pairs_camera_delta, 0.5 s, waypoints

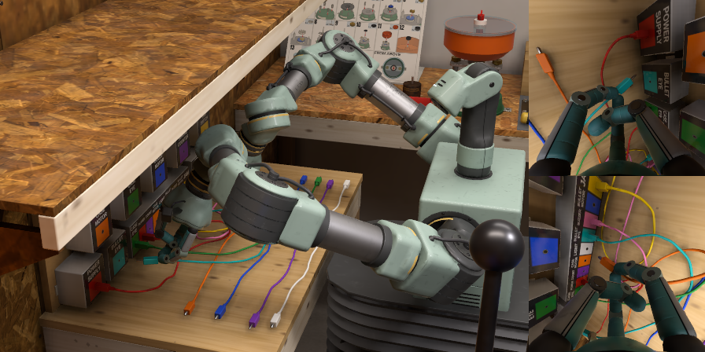R -97 36 1723, -44 64 64, 70 68 -20, 13, tips 0 28 100, 6 0 143, -9 2 144. L -191 148 1540, -49 81 32, -87 -42 -26, 12, tips 0 -28 100, 6 -3 144, -7 -2 144. Base. Camera 846, -1 -91 -42

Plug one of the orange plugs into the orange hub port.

R: position x=-75 y=+49 z=+4 rotation rx=-1.0 ry=-14.2 rz=-6.5 grip=-13 thumb thumb_x=+0 thumb_y=+0 thumb_z=+0 index index_x=-8 index_y=-1 index_z=-4 middle middle_x=+8 middle_y=-1 middle_z=-4 | L: position x=-32 y=+8 z=+23 rotation rx=+1.1 ry=+19.4 rz=+7.9 grip=-12 thumb thumb_x=+0 thumb_y=+0 thumb_z=+0 index index_x=-10 index_y=+2 index_z=-5 middle middle_x=+10 middle_y=+1 middle_z=-5 | base forward=+0 left=+0 turn_left=+0.0
